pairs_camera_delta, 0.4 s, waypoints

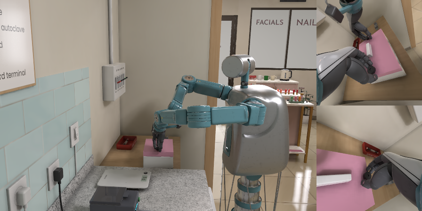R 4 188 1707, -1 98 21, -74 -14 66, 34, tips 15 22 124, 21 71 125, 4 71 125. L 2 225 1531, -2 98 19, 29 19 -94, 34, tips 15 -23 124, 22 -71 125, 4 -71 125. Base. Camera 1508, 1 -98 -20

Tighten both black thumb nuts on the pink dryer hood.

R: position x=+1 y=+0 z=-1 rotation rx=+0.1 ry=-33.5 rz=-6.7 grip=-1 thumb thumb_x=+0 thumb_y=+0 thumb_z=+0 index index_x=+0 index_y=+0 index_z=+0 middle middle_x=+0 middle_y=+0 middle_z=+0 | L: position x=+0 y=+0 z=+2 rotation rx=+0.6 ry=-33.9 rz=-7.3 grip=+1 thumb thumb_x=+0 thumb_y=+0 thumb_z=+0 index index_x=+0 index_y=+0 index_z=+0 middle middle_x=+0 middle_y=+0 middle_z=+0 | base forward=+0 left=+0 turn_left=+0.0
